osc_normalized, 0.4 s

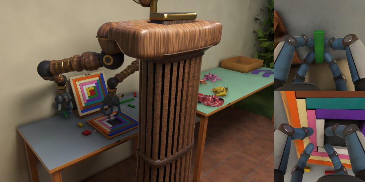R 487 -11 859, 15 -1 -99, -68 72 -11, 48, tips 0 -34 179, 33 -1 178, -1 34 178, -33 0 179. L 774 236 844, 0 0 -100, -54 84 0, 35, tips 0 28 178, 28 -1 178, 1 -27 178, -27 1 178. Base. Camera -906 949 1715, 70 -62 -36, -66 -75 1

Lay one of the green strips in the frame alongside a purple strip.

[0.123, -0.380, 0.021, 0.053, 0.054, -0.383, 0.52, 0.000, 0.000, 0.000, 0.000, 0.000, 0.000, 0.000, 0.000, 0.000, 0.000, 0.000, 0.000, -0.471, 0.156, 0.119, 0.004, -0.001, 0.041, 0.79, 0.000, 0.000, 0.000, 0.000, 0.000, 0.000, 0.000, 0.000, 0.000, 0.000, 0.000, 0.000, 0.000, 0.000, 0.000]
